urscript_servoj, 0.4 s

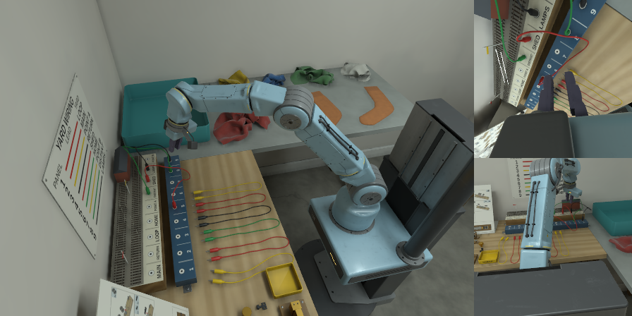R joints 12 38 -18 65 0 76 -3, 676 -217 189, 29 1 -96, -73 -65 -23, 17. Torso joints 450. Base. Camera 620 565 865, -15 -71 -69, -98 20 0
servoj([0.2059, 0.6644, -0.3216, 1.1329, -0.0055, 1.3195, -0.0596])
rq_move(193)
set_torso([0.450])
set_base([0.000, 0.000, 0.0000])

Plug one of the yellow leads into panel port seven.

servoj([0.0677, 0.6065, -0.5183, 1.2740, 0.0515, 1.3733, 0.5655])
